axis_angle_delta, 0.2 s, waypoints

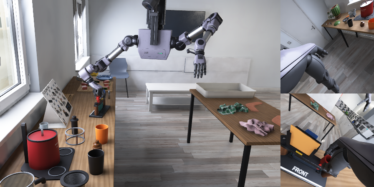R 391 -402 143, 0 3 -100, 0 100 3, 22, tips 15 28 124, 22 64 125, 5 66 124, -12 42 56, -28 40 51. L 518 346 406, 0 0 -100, -100 0 0, 96, tips 15 12 123, 26 -105 124, 5 -106 125, -16 -106 122, -40 -102 103. Base. Camera 2226 222 743, -95 -15 -28, -16 99 3

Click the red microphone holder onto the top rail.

right position: -0.2 0.0 0.3; rotation: 0.46 0.86 -0.22 0.2; gripper: 0.8; thumb: 0.7 4.9 -2.8; index: -0.2 -2.8 -1.3; middle: 0.0 -2.4 -1.1; ring: 0.0 0.0 0.0; little: 0.0 -0.1 0.1
left position: 0.0 0.0 -0.1; rotation: 0.70 0.71 -0.05 0.1
base: 0.0 0.0 0.0
